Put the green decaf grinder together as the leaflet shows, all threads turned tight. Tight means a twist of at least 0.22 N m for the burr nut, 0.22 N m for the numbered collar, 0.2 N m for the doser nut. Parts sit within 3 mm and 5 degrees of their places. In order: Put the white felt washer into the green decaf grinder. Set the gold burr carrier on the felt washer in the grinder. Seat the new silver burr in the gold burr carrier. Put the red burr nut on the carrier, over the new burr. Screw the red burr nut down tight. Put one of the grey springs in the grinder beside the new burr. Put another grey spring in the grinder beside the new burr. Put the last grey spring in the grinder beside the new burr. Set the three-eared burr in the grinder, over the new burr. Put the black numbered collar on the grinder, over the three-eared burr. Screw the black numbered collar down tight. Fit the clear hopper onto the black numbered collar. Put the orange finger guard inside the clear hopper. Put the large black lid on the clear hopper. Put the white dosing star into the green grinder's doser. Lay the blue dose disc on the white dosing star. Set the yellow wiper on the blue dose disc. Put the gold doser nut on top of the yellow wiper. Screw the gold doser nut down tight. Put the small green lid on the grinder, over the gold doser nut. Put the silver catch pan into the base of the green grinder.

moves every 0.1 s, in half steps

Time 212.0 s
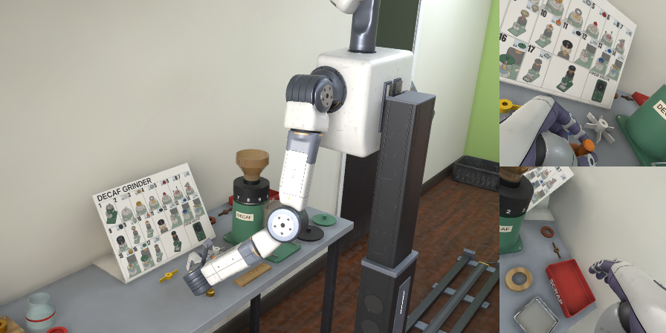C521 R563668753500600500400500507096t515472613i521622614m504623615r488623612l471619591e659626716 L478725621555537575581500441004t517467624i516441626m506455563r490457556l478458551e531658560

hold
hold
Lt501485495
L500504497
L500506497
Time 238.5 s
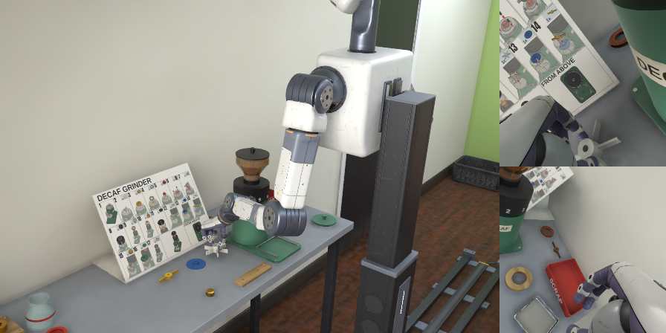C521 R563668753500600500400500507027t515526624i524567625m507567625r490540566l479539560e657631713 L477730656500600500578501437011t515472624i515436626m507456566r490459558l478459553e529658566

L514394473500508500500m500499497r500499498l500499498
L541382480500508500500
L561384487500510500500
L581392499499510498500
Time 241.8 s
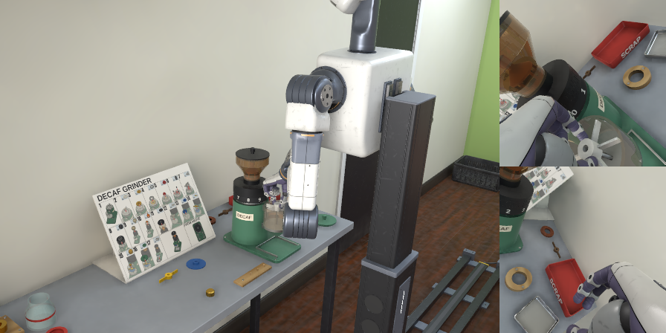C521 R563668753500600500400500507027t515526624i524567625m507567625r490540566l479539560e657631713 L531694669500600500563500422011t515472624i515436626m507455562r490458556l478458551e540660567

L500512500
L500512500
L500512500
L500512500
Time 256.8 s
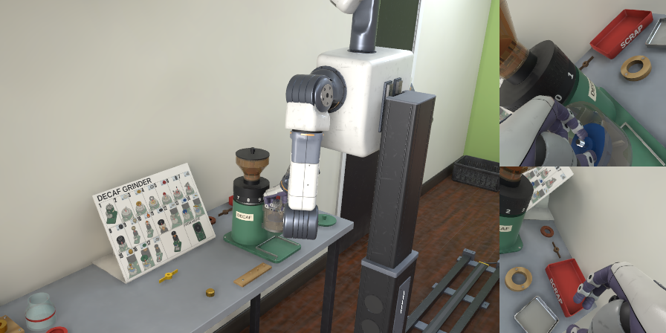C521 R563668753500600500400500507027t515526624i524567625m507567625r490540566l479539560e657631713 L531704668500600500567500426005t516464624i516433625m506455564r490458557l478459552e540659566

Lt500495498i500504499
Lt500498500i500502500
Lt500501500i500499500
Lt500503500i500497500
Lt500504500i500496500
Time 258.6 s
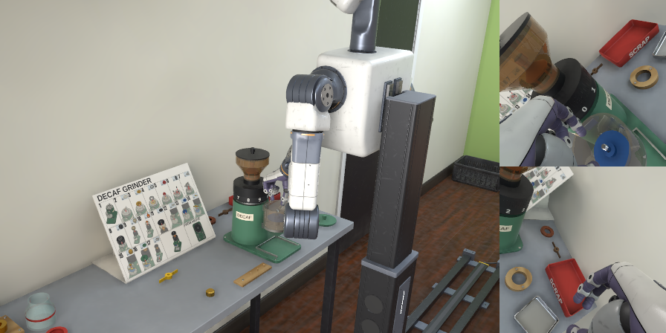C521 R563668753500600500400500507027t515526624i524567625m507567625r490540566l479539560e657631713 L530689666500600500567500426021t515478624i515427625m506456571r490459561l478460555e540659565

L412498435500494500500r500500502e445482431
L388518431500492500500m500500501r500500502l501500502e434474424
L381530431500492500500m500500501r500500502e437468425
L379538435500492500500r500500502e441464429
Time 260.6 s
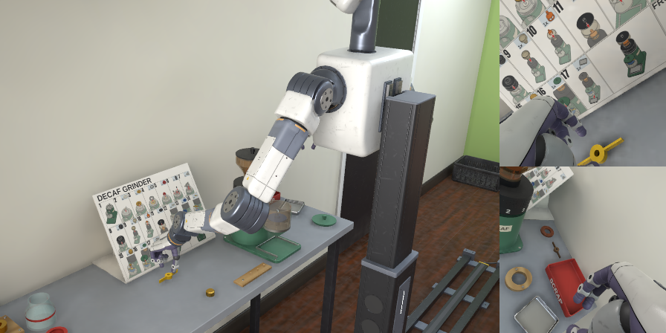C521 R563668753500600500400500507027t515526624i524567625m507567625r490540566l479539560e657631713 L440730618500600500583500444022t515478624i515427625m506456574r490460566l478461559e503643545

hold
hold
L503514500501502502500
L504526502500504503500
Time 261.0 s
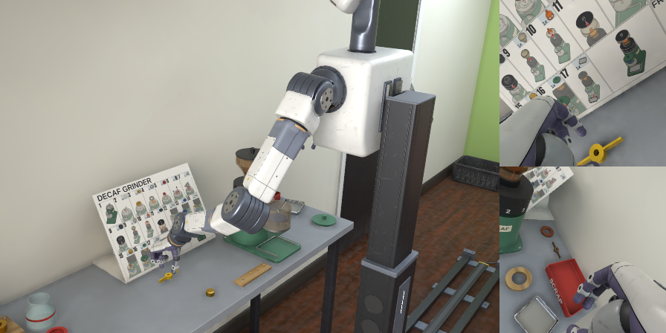C521 R563668753500600500400500507027t515526624i524567625m507567625r490540566l479539560e657631713 L440731618500600500583500444022t515478624i515427625m506456574r490460566l478461559e503643545

L506534501
L502528503
L500518500
hold
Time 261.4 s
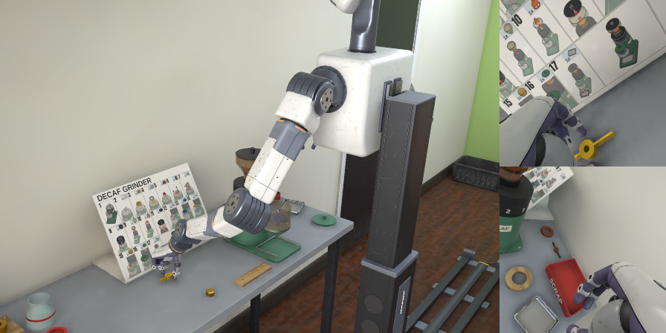C521 R563668753500600500400500507027t515526624i524567625m507567625r490540566l479539560e657631713 L441737618499600500582501443022t515479624i515427625m506456574r490460566l478461559e504645548

L500500500
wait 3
L500502500
Lt500495500i500503500
hold
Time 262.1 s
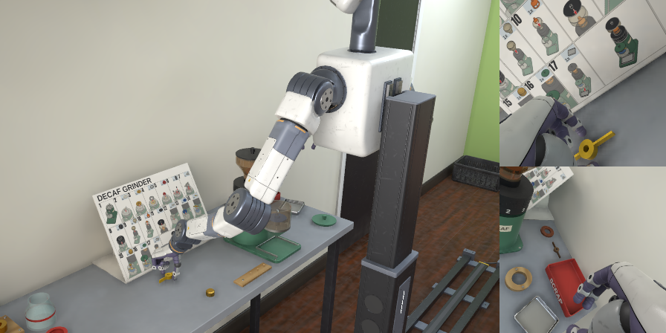C521 R563668753500600500400500507027t515526624i524567625m507567625r490540566l479539560e657631713 L441737618499600500582501443021t515478624i515428625m506456574r490460566l478461559e504645548

Li500504500
Lt500496500i500503500
Lt500496500i500503500
Lt500496500i500504500
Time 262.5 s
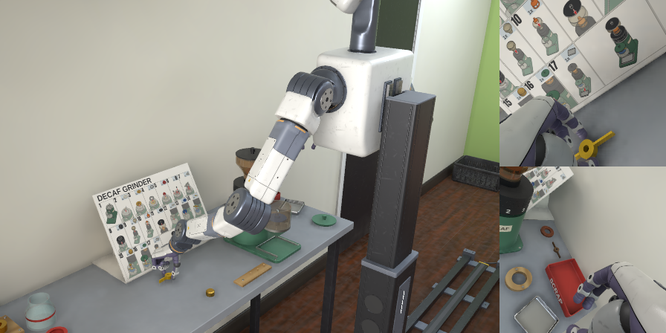C521 R563668753500600500400500507027t515526624i524567625m507567625r490540566l479539560e657631713 L441737618499600500582501443013t515472624i516432625m506456574r490460566l478461559e504645548

Lt500496500
Lt500496500i500504500
Lt500499500i500501500
Lt500495499i500505499m500500499r500500499l501500499
Lt500494498i500506498m500500497r500500497l501500497
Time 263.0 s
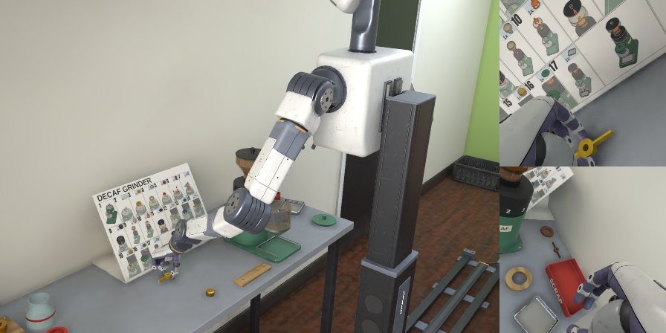C521 R563668753500600500400500507027t515526624i524567625m507567625r490540566l479539560e657631713 L441737618499600500582501443010t515470625i515434626m506456574r490460566l478461559e504645548

Lt500492498i501508498
L500502500m500500497r500500497l501500497
Lt500494498i501506499m500500497r500500497l501500498
Lt500495499i500504499m500500497l500499498
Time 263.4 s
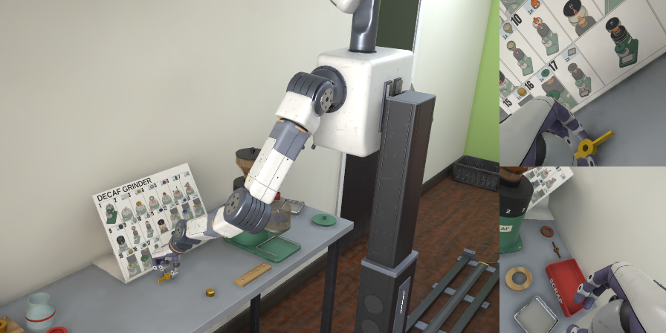C521 R563668753500600500400500507027t515526624i524567625m507567625r490540566l479539560e657631713 L441737618499600500582501443009t515469624i516435625m506456570r490460562l479461556e504645549

Li500505499m500500497r500499498
Lt500496499i500504499
Lt500495499r499499499
Li501505499
hold
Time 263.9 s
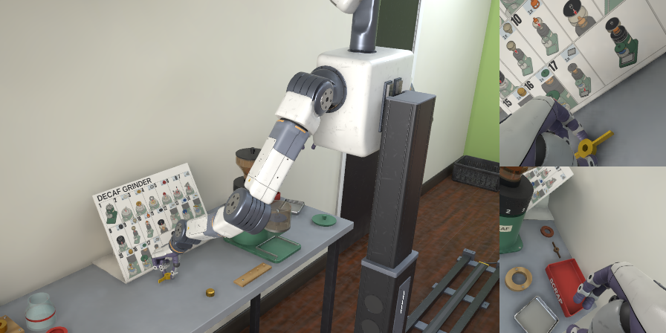C521 R563668753500600500400500507027t515526624i524567625m507567625r490540566l479539560e657631713 L441737618499600500582501443009t515469624i515435625m507456567r490459560l479460554e504645549

hold
L500490500
L503478500
L515452509i500504499
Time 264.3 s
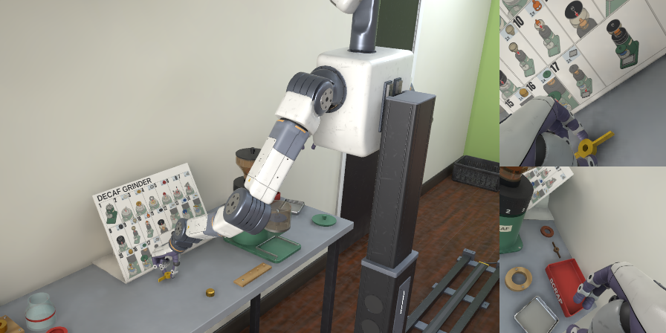C521 R563668753500600500400500507027t515526624i524567625m507567625r490540566l479539560e657631713 L441736618499600500582500443009t515469624i516435625m507456567r490459560l479460554e504644547

L535432518500502500500
L563414531m500500501
L587414541t501496499r500499500
L603418548502502499500
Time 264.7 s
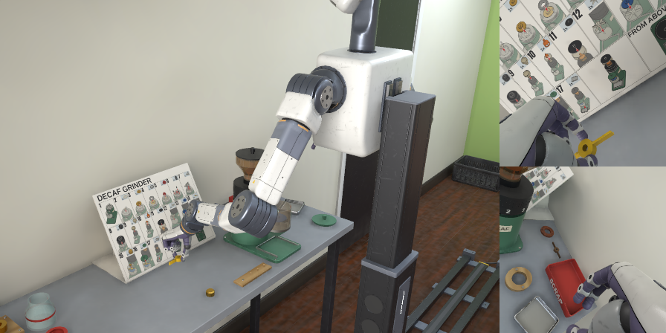C521 R563668753500600500400500507027t515526624i524567625m507567625r490540566l479539560e657631713 L449723622499600500581501442009t515469624i515434625m507456567r490459560l479460554e509643540

L609424553t501495499i501505499
L612432556499504498500t501494499i501506499m500500499e537516501
L613436558t500493498i501507498r500500499e538522513
L616440558500504500500t500493498m500499498l500499499e542526523
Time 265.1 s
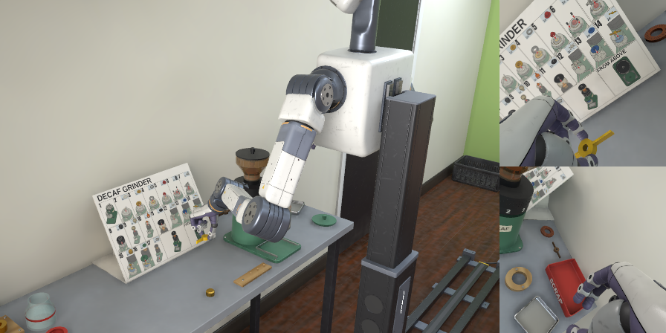C521 R563668753500600500400500507027t515526624i524567625m507567625r490540566l479539560e657631713 L473706634499600500580501441009t515469624i515435625m507456567r490459560l479460554e517646540

L617444560r500499498
L617448560500504500500m500499498l500499498
L618450561
L617454563499504498500
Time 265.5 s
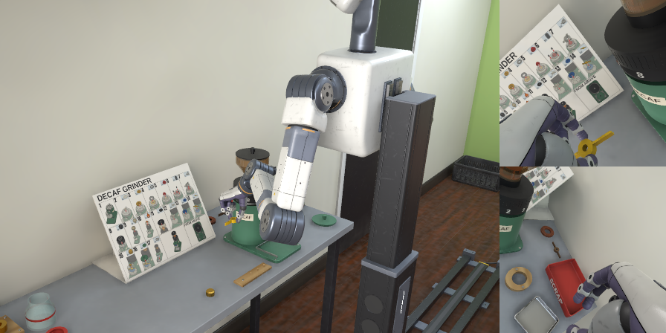C521 R563668753500600500400500507027t515526624i524567625m507567625r490540566l479539560e657631713 L493697644499600500579501439009t515469624i515435625m507455565r490458558l478459553e528653547

L619458566e559532568
L618464567t501494499i501505499m500501501l501500501
L616470571500502500500i501506499e544522577
L605484570t501493498e526516574
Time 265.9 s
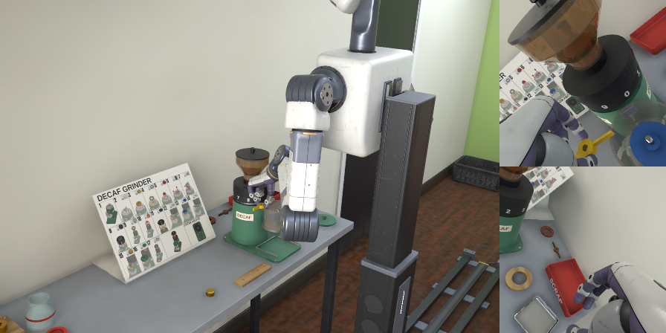C521 R563668753500600500400500507027t515526624i524567625m507567625r490540566l479539560e657631713 L519688658499600500578501438009t515469624i516435625m507456565r490458558l479459553e539658561

L584500563500502500500i501508498e520510566
L552518546m500499499l500500499
L523526528
L504520512t500495499i500505499
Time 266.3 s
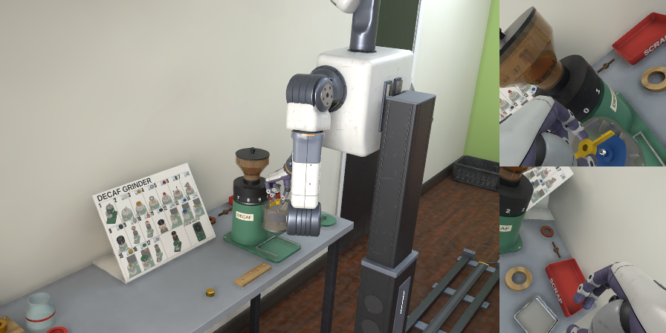C521 R563668753500600500400500507027t515526624i524567625m507567625r490540566l479539560e657631713 L531690668499600500578501437009t515469624i516435625m507455565r490458558l478459552e543660571

Lt500496499i500504499m500501501r500501501l500501501
Lm500501502l500501502
Lm500501503r500501502
hold
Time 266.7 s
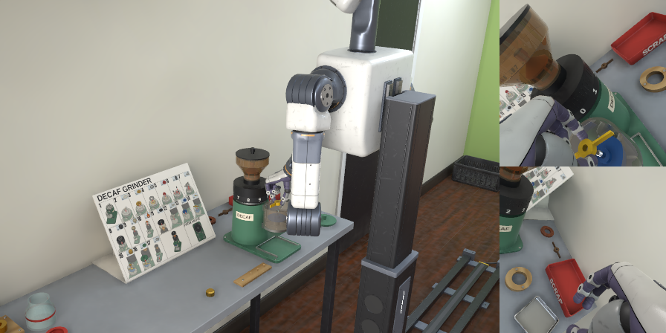C521 R563668753500600500400500507027t515526624i524567625m507567625r490540566l479539560e657631713 L531691669499600500578501437009t515469624i515435625m507456567r490459559l478460554e543660571

L500502500
L499502498500502497500
L499506498
L499508498
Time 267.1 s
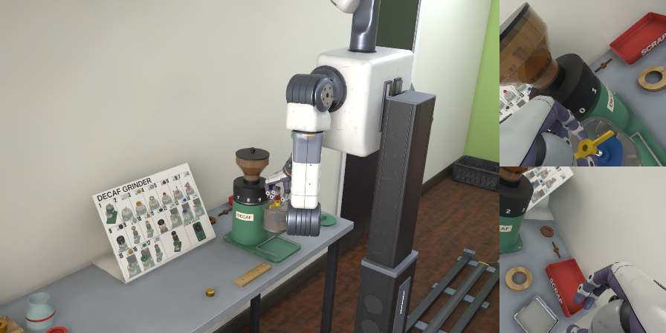C521 R563668753500600500400500507027t515526624i524567625m507567625r490540566l479539560e657631713 L531691668500600500577500437009t515469624i515434625m507456568r490459560l478460554e542660571

L500512500
L501512502
L501512502
L500512500
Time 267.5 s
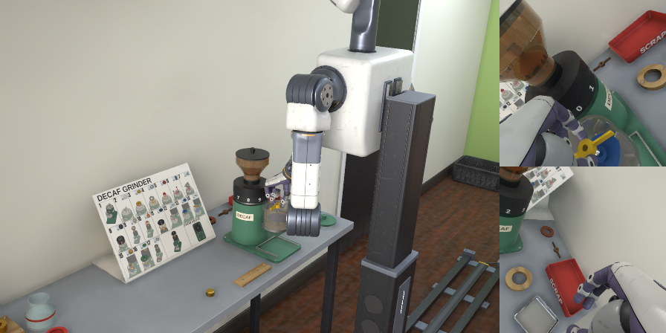C521 R563668753500600500400500507027t515526624i524567625m507567625r490540566l479539560e657631713 L531694669500600500577500437009t515469624i515434625m507456568r490459560l478460554e542660570

L500512500
L500512500
L500512500
L500512500
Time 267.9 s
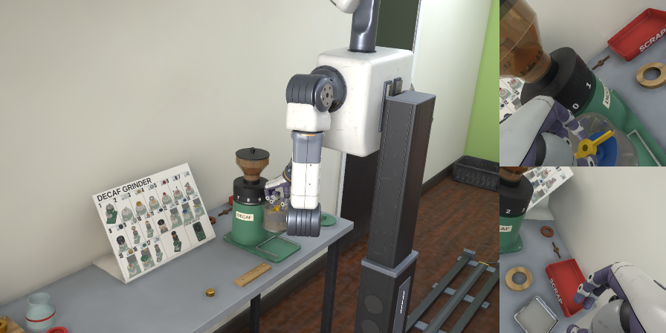C521 R563668753500600500400500507027t515526624i524567625m507567625r490540566l479539560e657631713 L531696669500600500577500437009t515469624i515434625m507456568r490459560l478460554e543660570

L500512500
L500512500
L500512500
L500512500
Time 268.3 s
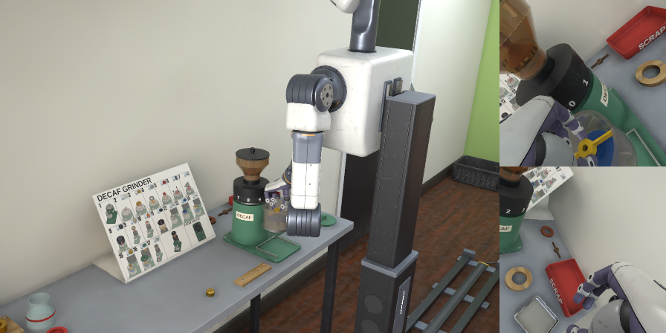C521 R563668753500600500400500507027t515526624i524567625m507567625r490540566l479539560e657631713 L531699669500600500577500437009t515469624i515434625m507456568r490459560l478460554e543660570

L500512500
L499512498
L499510498
L500508500
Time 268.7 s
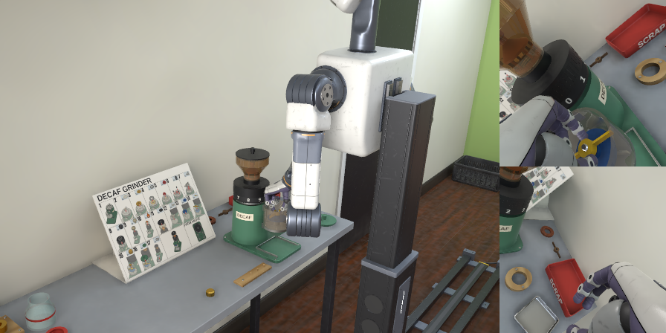C521 R563668753500600500400500507027t515526624i524567625m507567625r490540566l479539560e657631713 L531701668500600500577500437009t515469624i515435625m507456568r490459560l478460554e543660569

L500506500
L500506500
hold
hold
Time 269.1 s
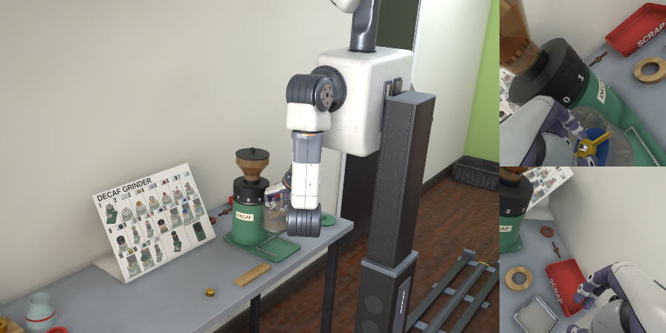C521 R563668753500600500400500507027t515526624i524567625m507567625r490540566l479539560e657631713 L531702669500600500577500437009t515469624i515435625m507456568r490459560l478460554e543660569

hold
Lt500498500i500502500
Lt500501500i500501500
Lt500502500i500498500
Lt500504500i500496500
hold
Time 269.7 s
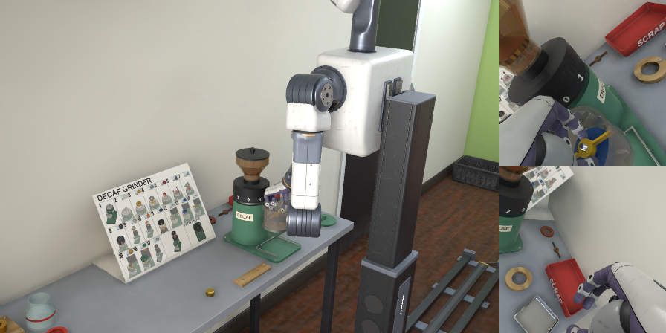C521 R563668753500600500400500507027t515526624i524567625m507567625r490540566l479539560e657631713 L531702668500600500577500437011t515471624i515433625m507456568r490459560l478460554e543660569

Lt500504500i500498500m500500501r500500501l500500501
Lm500500504r500501503l501501502
Lt500502500m500500505r500501504l501502503
Lm500500502r500501504l501501503
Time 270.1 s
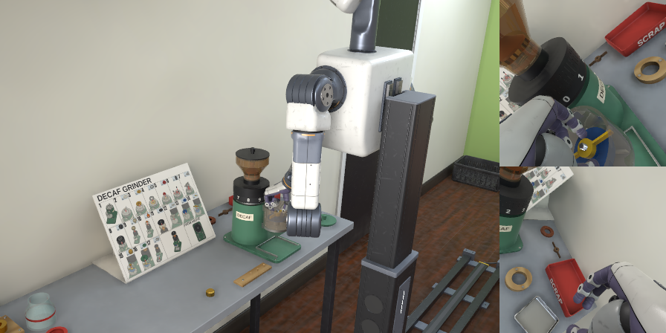C521 R563668753500600500400500507027t515526624i524567625m507567625r490540566l479539560e657631713 L531702668500600500577500437017t515475624i515430625m507457571r490460563l479461556e543660569

Lm499500502r500500502
L500490500m499500502r500500502l500500502
L500472500
L500454500e496502508
